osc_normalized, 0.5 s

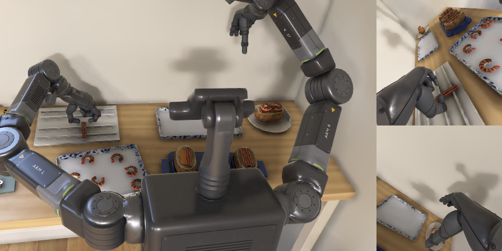R 560 -201 1227, 0 0 -100, 100 0 0, 96, tips 15 -12 123, 21 106 124, 4 106 125, -13 107 122, -28 104 102. L 573 289 906, 0 0 -100, -5 100 0, 14, tips 17 -27 107, 18 -67 108, 6 -44 74, -10 -40 66, -21 -39 60. Base. Camera -430 213 1732, 74 -22 -63, -19 -98 11

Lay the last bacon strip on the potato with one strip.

[0.000, 0.000, 0.000, 0.000, 0.000, 0.000, -1.00, 0.000, 0.000, 0.000, 0.000, 0.000, 0.000, 0.000, 0.000, 0.000, 0.000, 0.000, 0.000, 0.000, 0.000, 0.000, -0.003, -0.002, -0.151, 0.000, 0.000, 0.000, 0.72, 0.000, 0.000, 0.000, 0.000, 0.000, 0.000, 0.000, 0.000, 0.000, 0.000, 0.000, 0.000, 0.000, 0.000, 0.000, 0.000, 0.000, 0.000]
